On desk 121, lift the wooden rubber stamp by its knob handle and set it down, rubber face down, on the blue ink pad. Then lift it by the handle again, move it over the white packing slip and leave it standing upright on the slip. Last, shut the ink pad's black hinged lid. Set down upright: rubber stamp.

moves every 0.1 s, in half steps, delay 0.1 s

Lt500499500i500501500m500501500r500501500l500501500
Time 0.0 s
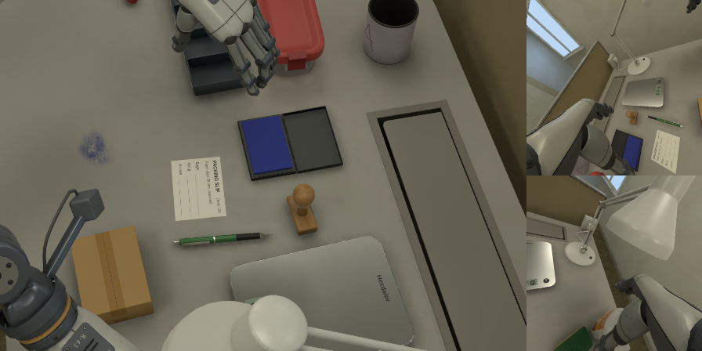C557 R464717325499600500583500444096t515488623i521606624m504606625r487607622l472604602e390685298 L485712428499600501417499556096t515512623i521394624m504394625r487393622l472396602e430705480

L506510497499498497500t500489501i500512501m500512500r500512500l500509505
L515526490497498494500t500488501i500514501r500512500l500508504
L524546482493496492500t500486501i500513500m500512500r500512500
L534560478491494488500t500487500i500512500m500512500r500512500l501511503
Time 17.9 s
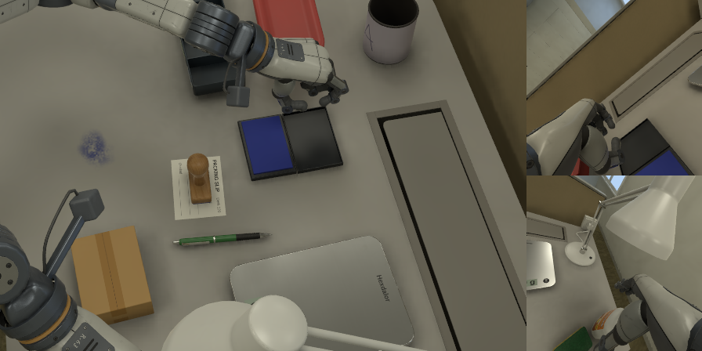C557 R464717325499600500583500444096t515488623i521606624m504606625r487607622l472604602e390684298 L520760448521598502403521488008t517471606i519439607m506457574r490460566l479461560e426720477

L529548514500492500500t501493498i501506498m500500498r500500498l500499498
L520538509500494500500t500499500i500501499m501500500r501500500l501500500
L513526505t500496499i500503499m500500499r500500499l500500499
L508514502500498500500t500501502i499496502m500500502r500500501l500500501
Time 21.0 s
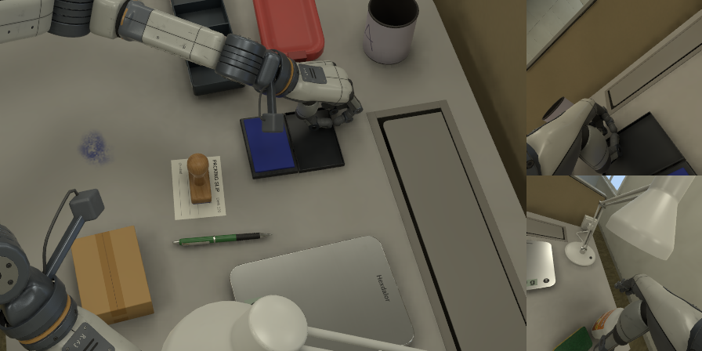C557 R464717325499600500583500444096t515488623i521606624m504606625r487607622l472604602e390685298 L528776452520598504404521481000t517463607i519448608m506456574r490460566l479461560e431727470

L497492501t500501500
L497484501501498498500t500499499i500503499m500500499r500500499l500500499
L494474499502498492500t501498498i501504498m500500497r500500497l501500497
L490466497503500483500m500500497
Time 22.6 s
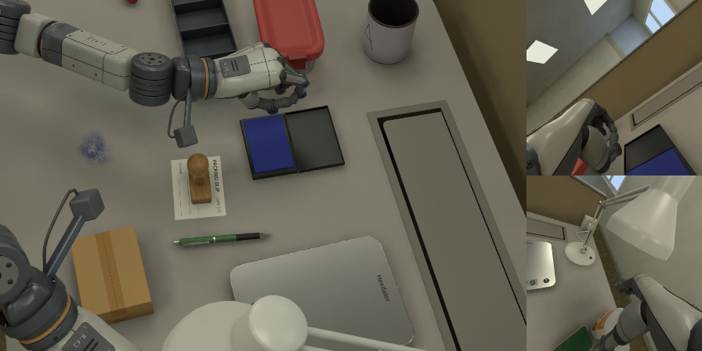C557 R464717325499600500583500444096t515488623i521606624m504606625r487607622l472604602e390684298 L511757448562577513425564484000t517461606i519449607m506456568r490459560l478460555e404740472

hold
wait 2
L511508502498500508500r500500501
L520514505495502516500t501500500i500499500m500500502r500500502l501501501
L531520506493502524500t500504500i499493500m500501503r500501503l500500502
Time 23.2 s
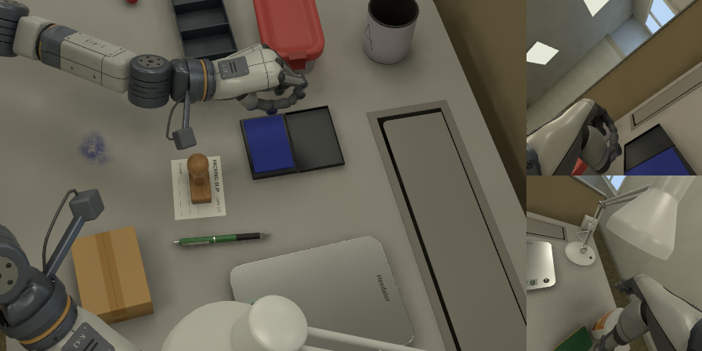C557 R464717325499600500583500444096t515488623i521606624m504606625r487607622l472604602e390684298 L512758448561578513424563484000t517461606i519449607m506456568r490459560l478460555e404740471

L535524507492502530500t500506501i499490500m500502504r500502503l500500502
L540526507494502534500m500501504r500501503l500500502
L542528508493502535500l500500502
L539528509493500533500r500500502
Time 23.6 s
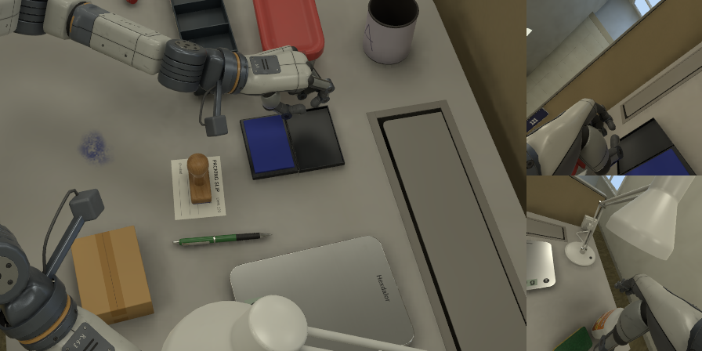C557 R464717325499600500583500444096t515488623i521606624m504606625r487607622l472604602e390684298 L519764450543590508412544483002t517466606i518440607m506458572r490461564l478460557e417731475

L535524507492500530500m500499501r500499501l500500501
L531518506495500525500r500499501l501501501
L524514507495500520500m500499501
L514512504496502514500
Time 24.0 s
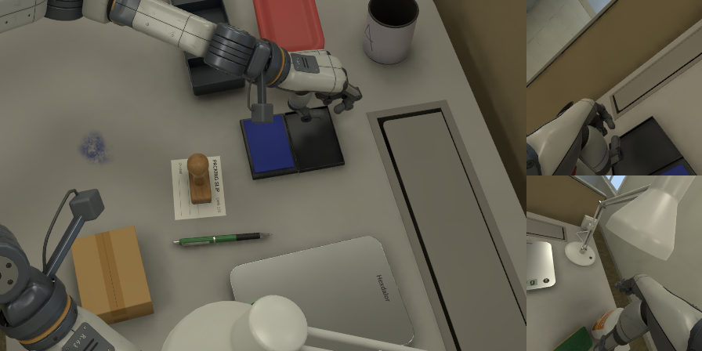C557 R464717325499600500583500444096t515488623i521606624m504606625r487607622l472604602e390684298 L526769451522598504404522481004t517467607i518439608m507457574r490460566l478460559e430722473

L511506502498502508500
hold
L503502499499500502500
hold
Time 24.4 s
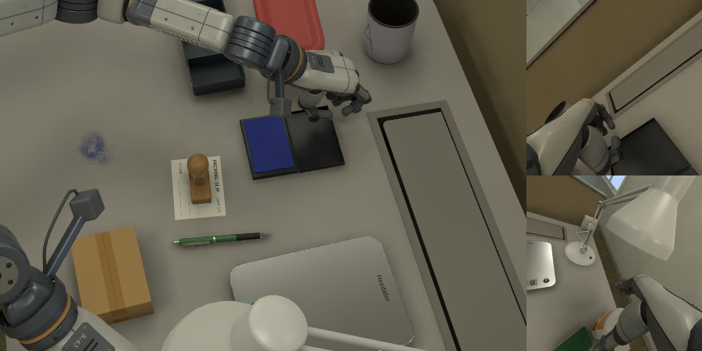C557 R464717325499600500583500444096t515488623i521606624m504606625r487607622l472604602e390684298 L528771452514599502403514482004t517467607i518439608m507457574r491460566l479461560e434721471

hold
hold
L500504500
L498508499
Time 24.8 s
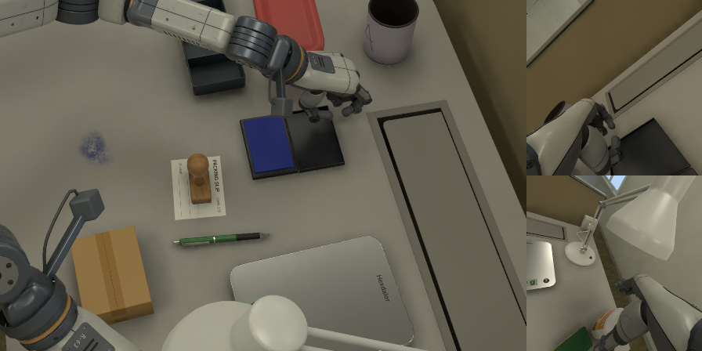C557 R464717325499600500583500444096t515488623i521606624m504606625r487607622l472604602e390684298 L529771452514599502403514482004t517467607i518439608m507457574r491460566l479461560e434721471

L498510499501498498500
L498510499
L498512499
L498514499502500501500
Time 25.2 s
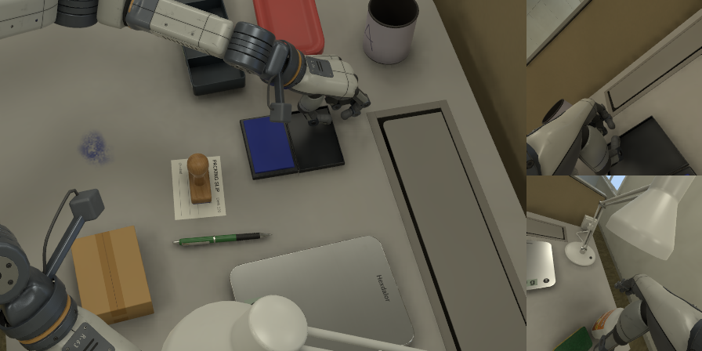C557 R464717325499600500583500444096t515488623i521606624m504606625r487607622l472604602e390684298 L528773451514599502403515481004t517467607i518439608m507457574r491460566l479461560e434723470

L500512500
L502510501
L502510501
L500512500
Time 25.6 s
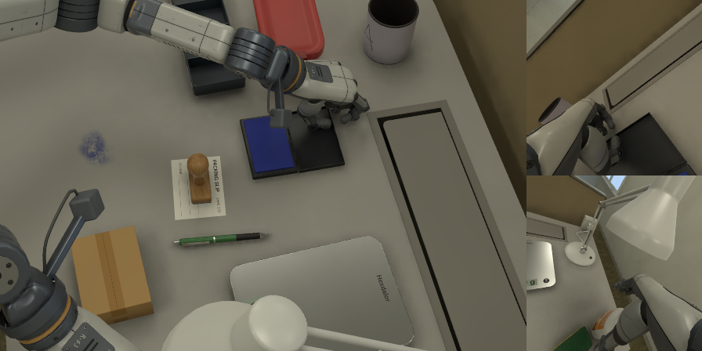C557 R464717325499600500583500444096t515488623i521606624m504606625r487607622l472604602e390684298 L528776451514599503403514481004t517467607i518439608m507457574r491460566l479461560e434724469

L500500500
hold
hold
hold
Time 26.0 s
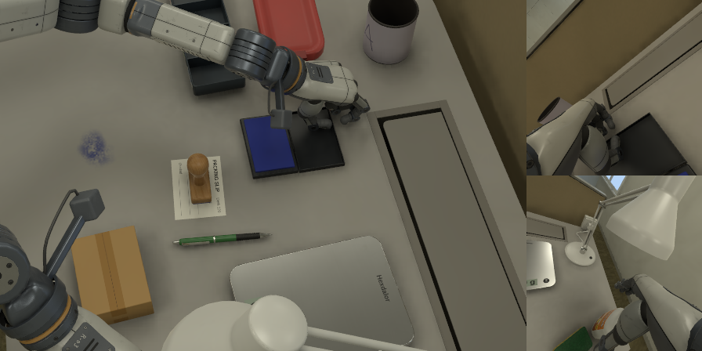C557 R464717325499600500583500444096t515488623i521606624m504606625r487607622l472604602e390684298 L528776451514599503403514481004t517467607i518439608m507457574r491460566l479461560e434724469

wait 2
Lt500498500i500502500
L498500499t500495500i500505501
hold
Li500505500
Li501506499
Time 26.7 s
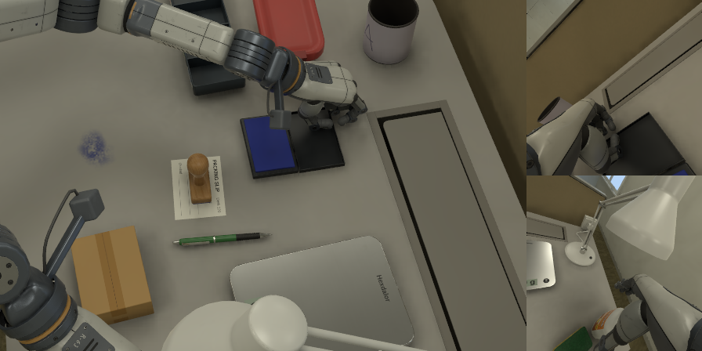C557 R464717325499600500583500444096t515488623i521606624m504606625r487607622l472604602e390684298 L528776451514599503403514481000t517463607i518443609m507457574r491460566l479461560e434724469

Lt500499500
Lt500498500
Lt500499500
Lt500499499i500502499m500500499r500500499
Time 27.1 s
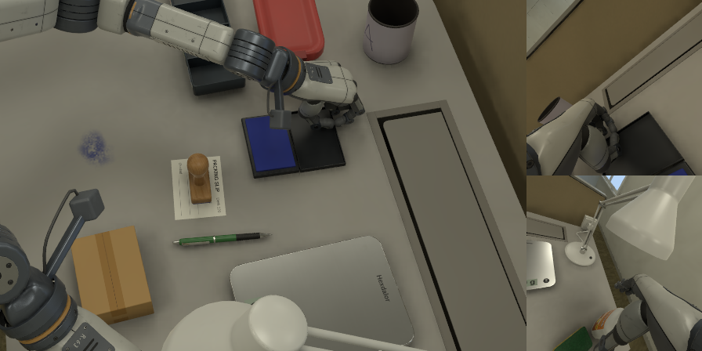C557 R464717325499600500583500444096t515488623i521606624m504606625r487607622l472604602e390684298 L528776451514599503403514481000t517462607i519448608m507457574r491460566l479461560e434724469

Lt500498498i500503498m500500497r500500497l500500497
Lt501497498i501504498
Lm500500497r499500497
Lm500500497r499500497l500500498
Lm500500497l500499498
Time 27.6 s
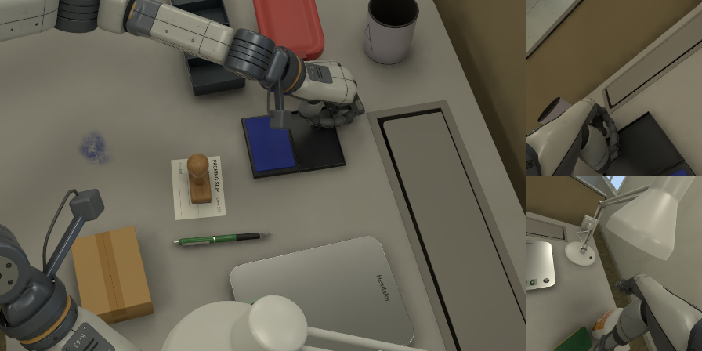C557 R464717325499600500583500444096t515488623i521606624m504606625r487607622l472604602e390684298 L528776451514599503403514481000t518462606i520449608m507457571r490460562l479461557e434724469

Lm500500497r500499498
hold
L500496500m500499498r500499498l500499499
L500488500
L497480501500502496500
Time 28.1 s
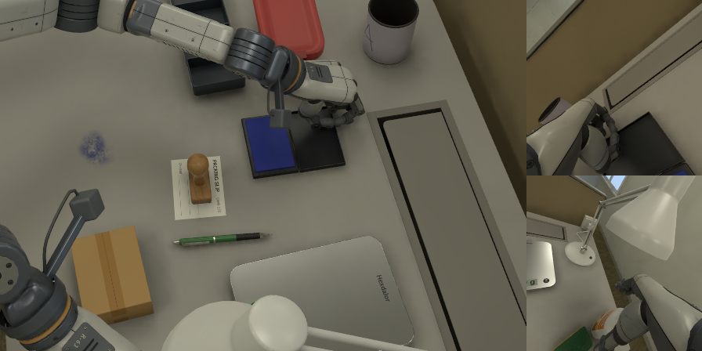C557 R464717325499600500583500444096t515488623i521606624m504606625r487607622l472604602e390684298 L528775451514599503403514481000t518462606i520449608m507456567r490459560l478459554e434724469

L496474500502502489500
L491468499503500483500
L488466497502500480500
L481466496503500479500
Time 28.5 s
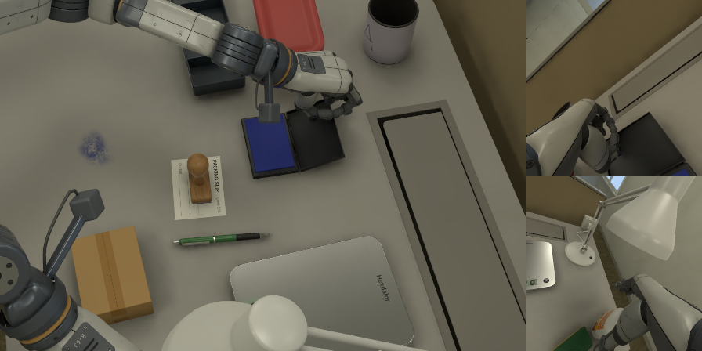C557 R464717325499600500583500444096t515488623i521606624m504606625r487607622l472604602e390684298 L527769451523597504405524482000t518462606i520449608m507456566r490459559l478459554e431723473

L478468494505500480500
L473472494505500480500
L471474495505500480500
L466478494505500480500
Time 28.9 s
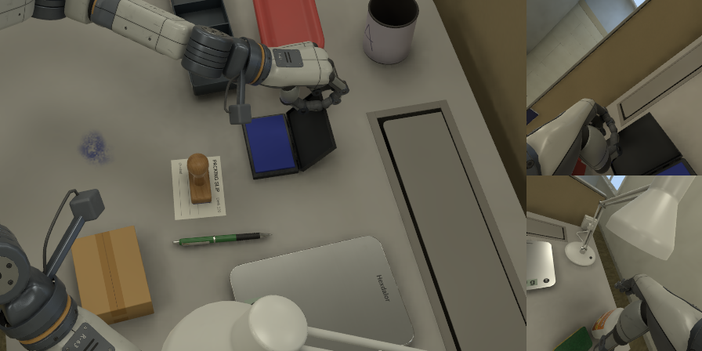C557 R464717325499600500583500444096t515488623i521606624m504606625r487607622l472604602e390684298 L522762450539592507410540483000t518462606i520449608m507456566r490459559l478459554e423725476

L466482494503500479500
L469488494503500479500e452530495
L471492495505500480500
L473496494505500480500
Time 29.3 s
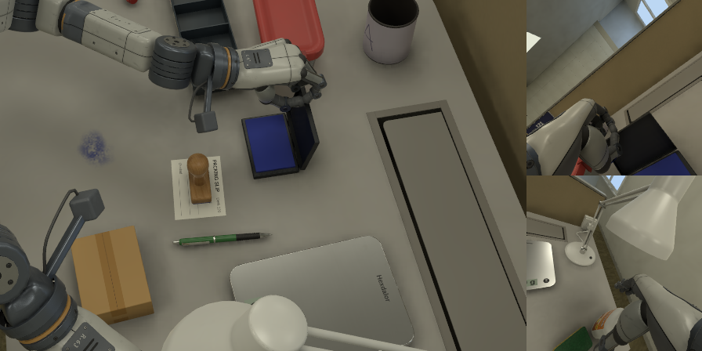C557 R464717325499600500583500444096t515488623i521606624m504606625r487607622l472604602e390684298 L516758449553584510417554484000t518462606i520449607m507456566r490459559l478459554e412732476

L477498496505500480500
L486500496504500486500
hold
hold
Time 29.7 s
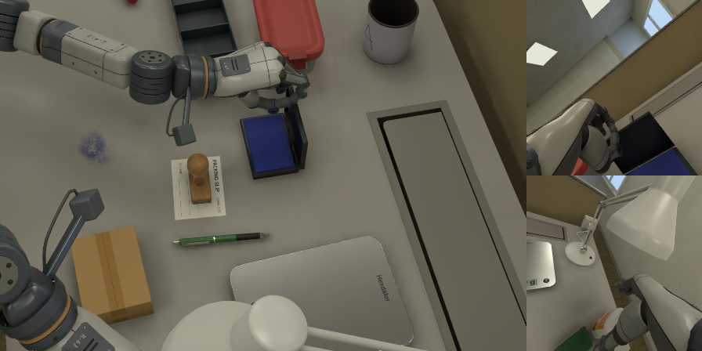C557 R464717325499600500583500444096t515488623i521606624m504606625r487607622l472604602e390684298 L512757448563576512425564486000t518462606i520449607m507456566r490459559l478459554e403739472

hold
L496500500498498503500
L491500499498498508500t500499499i500501499
L495498501497498517500t500501500i500499500
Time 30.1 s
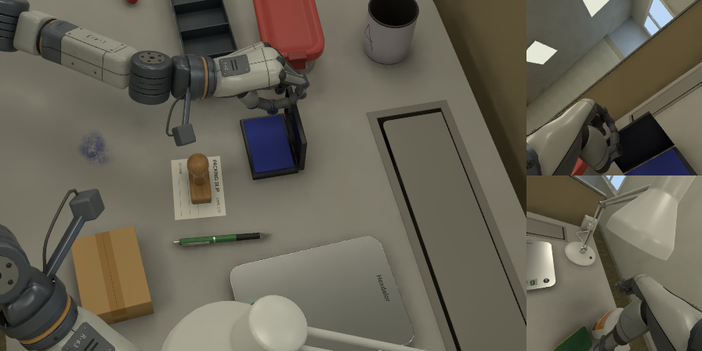C557 R464717325499600500583500444096t515488623i521606624m504606625r487607622l472604602e390684298 L512757448562578512424563485000t518462606i520449607m507456566r490459559l478459554e403739472

L499498502496500523500t500503500i500497500
L500500500494500527500t500512500i499485500m500501503r500500502l500501502
L500500500495500529500t498523502i497474500m500501505r500502503l501502503
L500500500495500529500t498521510i496469513m500500506r500502504l501501504
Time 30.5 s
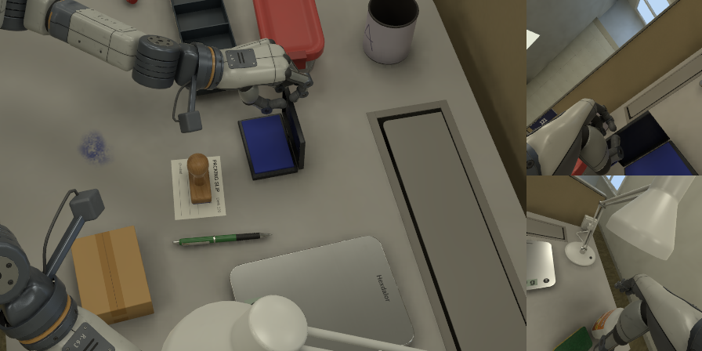C557 R464717325499600500583500444096t515488623i521606624m504606625r487607622l472604602e390684298 L510757448547588509414548483006t518469607i519440607m507456568r490459560l478460555e408732477

L498502499495500529500t498521516i497477517m500500505l501501503
L498502499493500528500r500500502e534458513
L497502498494500527500i499496504r500500502l500500502
L489506496495500525500
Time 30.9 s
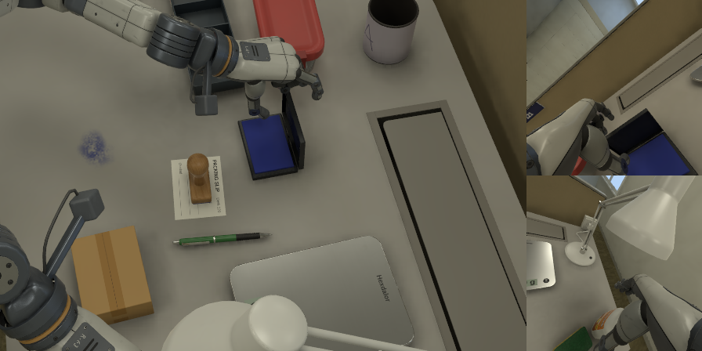C557 R464717325499600500583500444096t515488623i521606624m504606625r487607622l472604602e390684298 L509758448527596505406527481045t516494623i515411624m507457574r490461564l479461558e416723480

L479508492495500520500t500501501r500499502
L471506490496500514500
L466504492498500511500
L463502492499500506500
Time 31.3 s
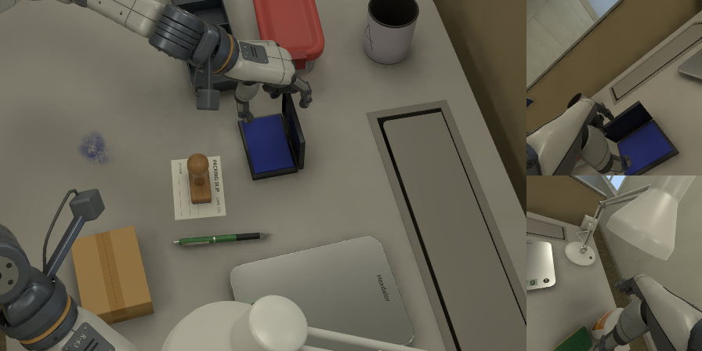C557 R464717325499600500583500444096t515488623i521606624m504606625r487607622l472604602e390684298 L504759446513599502403514480047t515495624i515411624m507457574r490460566l478461560e418720481

L463502492500500504500
L460508493500500504500
L459514490499500506500
L461520491
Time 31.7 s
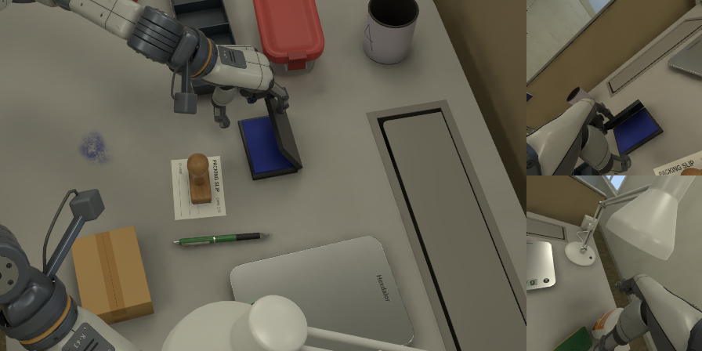C557 R464717325499600500583500444096t515488623i521606624m504606625r487607622l472604602e390684298 L495761445510600502402510480047t515496624i515411624m507457574r490460566l478461560e413723482

L465526493500500504500
L471528495
L478526494
L488518497
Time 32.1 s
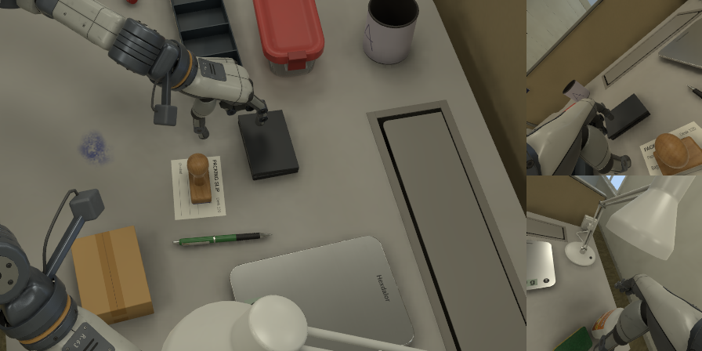C557 R464717325499600500583500444096t515488623i521606624m504606625r487607622l472604602e390684298 L488766443507600501402507480047t515496624i515411624m507457574r490460566l478461560e408725481

L496510500
hold
hold
hold
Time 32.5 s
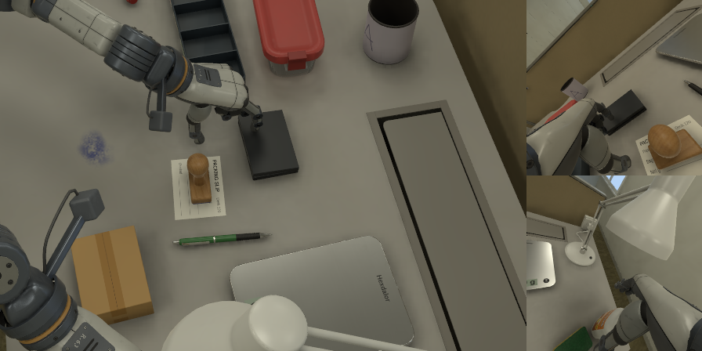C557 R464717325499600500583500444096t515488623i521606624m504606625r487607622l472604602e390684298 L486768443507600502402507480047t515496624i515411624m507457574r490460566l478461560e406726481

L500502500
L501506498e501498503
L500510500e501496503
L500512500
L500514500i501500501
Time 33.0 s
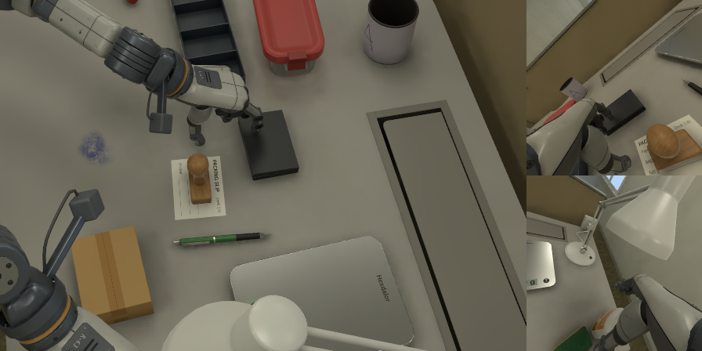C557 R464717325499600500583500444096t515488623i521606624m504606625r487607622l472604602e390684298 L487769443508600502402508481047t515496624i514411624m507457574r490460566l478461560e406726481

L499518502499500502500
L499520502i501499501
L500500500500500500500
L499500502500500504500
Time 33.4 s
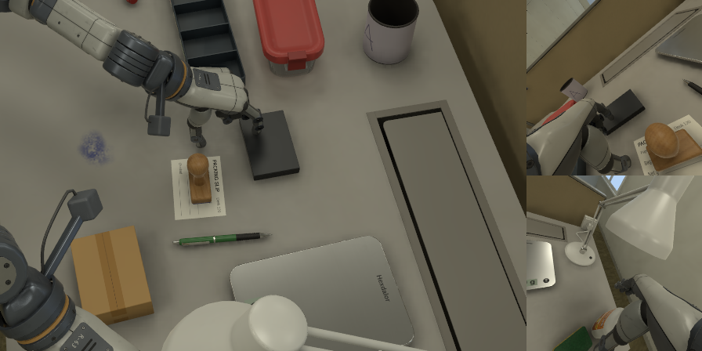C557 R463717325500600500583500444096t515488623i521606624m504606625r487607622l472604602e390684298 L487770443510600501402510481047t515496624i515410625m507457574r490460566l478461560e405727481

hold
hold
L500502500
Li500501500
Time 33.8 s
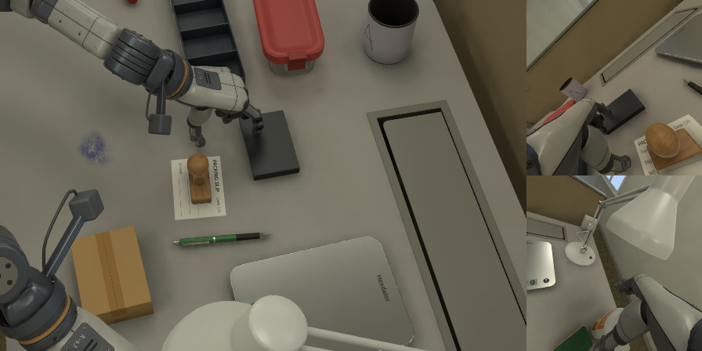C557 R464717325499600500583500444096t515488623i521606624m504606625r487607622l472604602e390684298 L487770443508600501402508481048t515496624i515409625m507457574r490460566l478461560e405726481

Li500501500
L497486501501500503500
L497466501i500502500
L502442501500500496500i500501500
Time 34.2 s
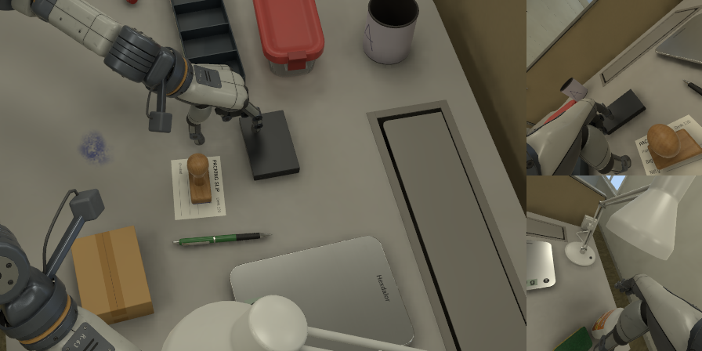C557 R464717325499600500583500444096t515488623i521606624m504606625r487607622l472604602e390684298 L486767443507600502402507481047t515496624i515410625m507457574r490460566l478461560e406726481

L506424501502500489500
L508416502504500486500e508486507
L511416502505500484500e513484505
L511428502502500485500e511490502
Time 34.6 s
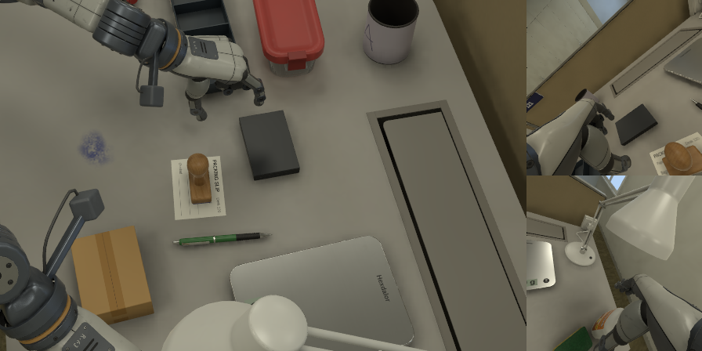C557 R464717325499600500583500444096t515488623i521606624m504606625r487607622l472604602e390684298 L488751443516599503403516481047t515496624i515411625m507457574r490460566l478461560e407724482

L510446503501500487500i500499500
L506470501502500492500
L503490499502500497500
hold
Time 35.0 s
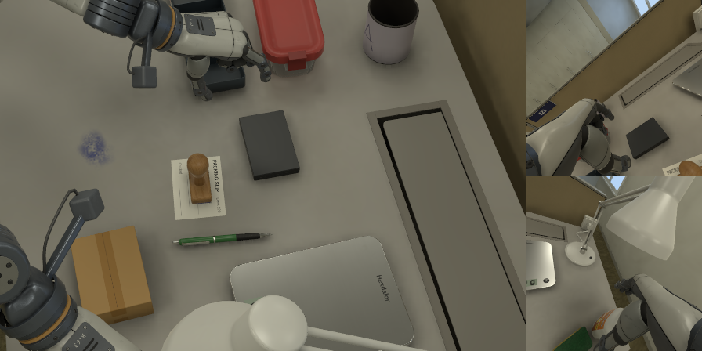C557 R464717325499600500583500444096t515488623i521606624m504606625r487607622l472604602e390684298 L490741444524597504405524481047t516496624i515410625m507457574r490460566l478461560e409722483

hold
hold
hold
hold
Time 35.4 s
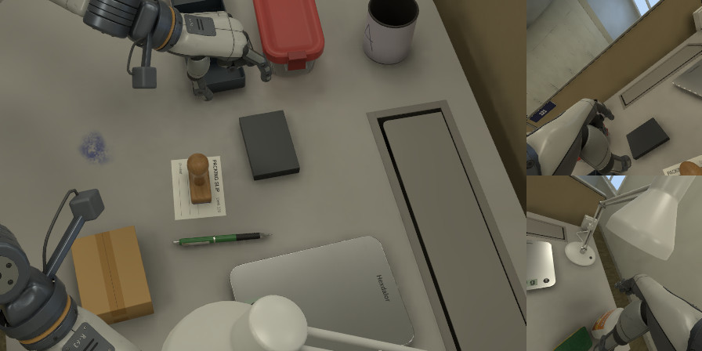C557 R464717325499600500583500444096t515488623i521606624m504606625r487607622l472604602e390684298 L490741444524597504405524481047t516496624i515410625m507457574r490460566l478461560e409722483

hold
hold
hold
hold
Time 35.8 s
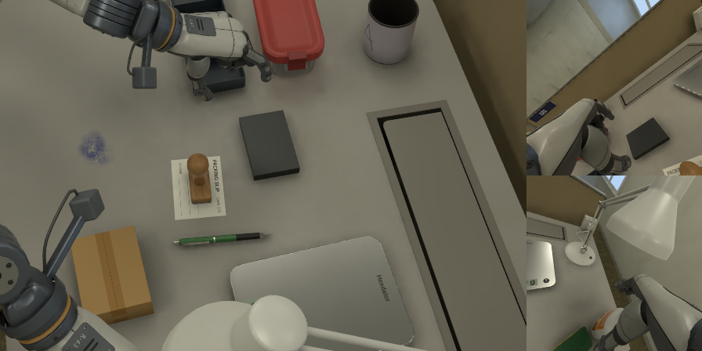C557 R464717325499600500583500444096t515488623i521606624m504606625r487607622l472604602e390684298 L490741444524597504405524481047t516496624i515410625m507457574r490460566l478461560e409722483

done
